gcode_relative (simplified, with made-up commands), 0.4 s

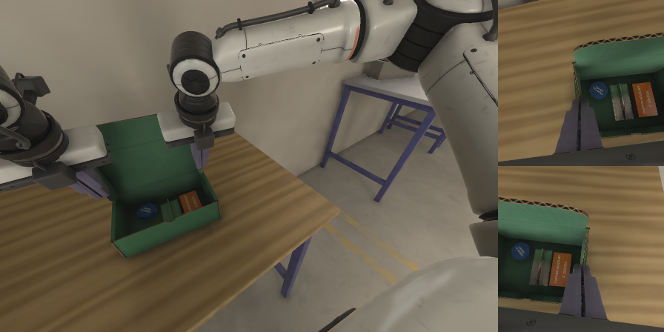R 533 -107 166, 42 0 -91, -3 -100 -1, 2. L 533 109 166, 42 1 -91, 4 -100 1, 2. Base. Camera 146 -40 455, 69 -36 -63, -47 -88 0

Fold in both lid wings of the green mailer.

T1 G91 G1 X-21.4 Y-0.4 Z-26.7 A-0.2 B-15.4 C0.0 S0.0
T2 G91 G1 X-21.9 Y-0.7 Z-26.6 A0.1 B-15.5 C-0.5 S0.0
